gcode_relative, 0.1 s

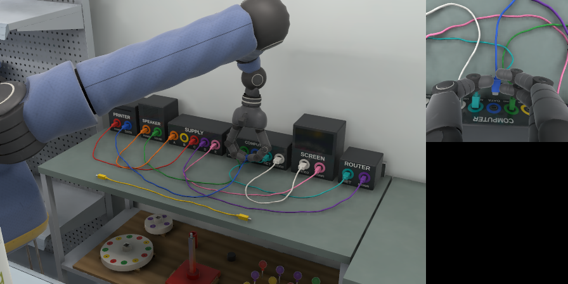R 814 -262 51, -16 -2 -99, -24 97 2, 6, tips 0 -17 159, 15 7 161, -15 15 161. Base. Camera -396 -1181 824, 68 60 -42, 65 -76 -2

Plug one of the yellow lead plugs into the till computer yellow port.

G91 G1 X3.2 Y-5.3 Z-2.9 A0.2 B-1.3 C0.0 S0.0
M100 (base) -0.2 -0.1 -0.1
